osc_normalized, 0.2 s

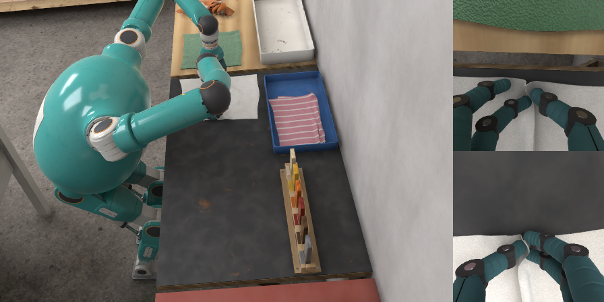R 376 69 17, 1 0 -100, -100 3 -1, 0, tips 0 -11 143, 12 2 145, -12 2 145. L 381 289 18, 0 -1 -100, 100 -2 0, 10, tips 0 11 146, 12 -29 146, -12 -3 147. Base. Camera 468 -1194 1201, -3 67 -74, 100 -4 -8

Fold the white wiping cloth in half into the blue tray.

[0.000, 0.000, 0.000, 0.000, 0.000, 0.000, 1.00, 0.000, 0.000, 0.000, 0.000, 0.000, 0.000, 0.000, 0.000, 0.000, 0.000, 0.003, 0.002, 0.000, 0.000, 0.000, 1.00, 0.000, -0.028, -0.017, 0.000, 0.059, -0.009, 0.000, 0.036, -0.014, 0.000, 0.000, 0.000]
